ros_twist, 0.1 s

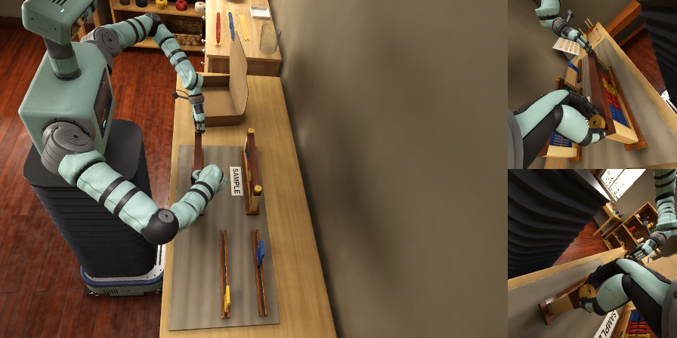R 363 -103 981, 0 -1 -100, -37 93 -1, 20, tips 12 23 104, 20 55 105, 5 56 105. L 362 206 980, 0 1 -100, -38 93 1, 20, tips 12 -24 104, 20 -56 105, 5 -57 105. Base. Camera 353 -841 2058, 17 60 -78, 99 -9 14

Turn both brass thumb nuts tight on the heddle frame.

right_twist: {linear: {x: 0.007, y: -0.010, z: -0.011}, angular: {x: -0.02, y: -0.03, z: -1.87}}
right_gripper: {position: 0.005}
right_thumb: {thumb_x: 0.006, thumb_y: 0.010, thumb_z: -0.010}
right_index: {index_x: 0.000, index_y: -0.003, index_z: -0.010}
right_middle: {middle_x: 0.000, middle_y: 0.000, middle_z: 0.000}
left_twist: {linear: {x: 0.002, y: 0.004, z: 0.001}, angular: {x: 0.02, y: -0.04, z: -1.92}}
left_gripper: {position: 0.005}
left_thumb: {thumb_x: 0.000, thumb_y: 0.000, thumb_z: 0.000}
left_index: {index_x: 0.000, index_y: 0.000, index_z: 0.000}
left_middle: {middle_x: 0.000, middle_y: 0.000, middle_z: 0.000}
cmd_vel: {linear: {x: 0.000, y: 0.000}, angular: {z: 0.00}}
